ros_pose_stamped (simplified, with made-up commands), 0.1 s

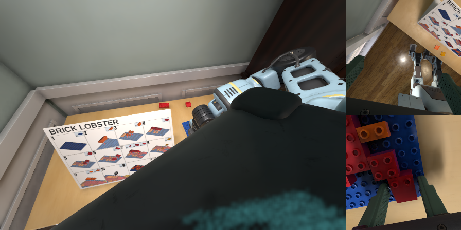R 304 -293 23, 1 -1 -100, -96 29 -1, 42. L 371 332 633, 0 0 -100, 0 -100 0, 110. Base. Head -35 54. Camera 150 -42 611, 48 -34 -81, -58 -82 0
right_pose: {position: {x: 0.3037, y: -0.2929, z: 0.0235}, orientation: {x: -0.595, y: 0.804, z: -0.004, w: 0.000}}
right_gripper: {position: 0.0423}
left_pose: {position: {x: 0.3711, y: 0.3324, z: 0.6332}, orientation: {x: 1.000, y: 0.000, z: 0.001, w: 0.000}}
left_gripper: {position: 0.1100}
base: {forward: 0.0000, left: 0.0000, turn_left: 0.000}
head: {pan: -0.614, tilt: 0.942}

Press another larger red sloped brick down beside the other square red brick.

right_pose: {position: {x: 0.3038, y: -0.2929, z: 0.0300}, orientation: {x: -0.596, y: 0.803, z: -0.004, w: 0.000}}
